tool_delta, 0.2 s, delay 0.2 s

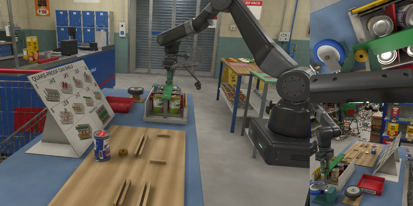R 93 279 1337, 0 100 0, -35 0 -94, 31. Base. Camera 419, 1 29 96, 100 -4 0

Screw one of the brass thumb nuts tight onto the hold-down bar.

R500500501500500500515 B500500500
